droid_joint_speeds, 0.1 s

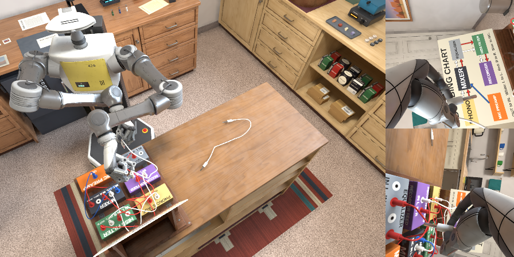R joints 115 16 -99 121 41 -86 63, 518 167 196, 70 -39 -59, 49 87 0, 1, tips 18 39 122, 19 64 123, 7 49 68, -11 46 60. L joints 89 52 -68 101 38 -93 19, 753 238 352, 33 73 -59, -91 41 0, 2, tips 17 -37 122, 20 -62 124, 7 -48 69, -11 -46 61. Torso joints 679. Base. Camera 1192 389 1288, -55 9 -83, 14 99 2

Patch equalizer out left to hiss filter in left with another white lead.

[-0.13, -0.13, -0.13, -0.13, -0.09, -0.07, 0.11, 1.00, 0.000, 0.000, 0.000, 0.000, 0.000, 0.000, 0.000, 0.000, 0.000, 0.000, 0.000, 0.000, -0.10, -0.05, -0.06, -0.10, -0.12, 0.05, 0.07, 1.00, 0.000, 0.000, 0.000, 0.000, 0.000, 0.000, 0.000, 0.000, 0.000, 0.000, 0.000, 0.000, -0.004, 0.000, 0.000, 0.00]
